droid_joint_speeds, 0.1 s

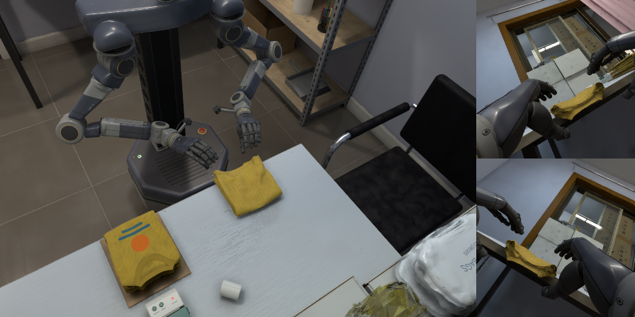R joints 79 43 -139 113 -90 -50 119, 453 -65 21, 85 32 -41, 40 11 91, 79, tips 15 0 124, 21 94 125, 4 94 125, -13 94 122, -27 93 108. L joints 87 45 -137 114 -95 -37 128, 458 78 20, 81 -39 -45, -43 14 -89, 80, tips 15 1 125, 21 -95 126, 4 -94 125, -13 -94 121, -27 -92 108. Torso joints 380. Base. Camera 1111 -437 1070, -48 36 -80, 52 85 7

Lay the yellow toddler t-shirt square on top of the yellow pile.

[-0.12, 0.06, 0.00, -0.33, -0.67, -0.25, 0.68, 0.18, 0.000, 0.000, 0.000, 0.000, 0.000, 0.000, 0.000, 0.000, 0.000, 0.000, 0.000, 0.000, 0.000, 0.000, 0.000, -0.26, 0.10, -0.02, -0.31, -0.62, -0.46, 0.66, 0.20, 0.000, -0.014, 0.000, 0.000, 0.000, 0.000, 0.000, 0.000, 0.000, 0.000, 0.000, 0.000, 0.000, 0.000, 0.000, -0.005, 0.000, 0.000, 0.00]
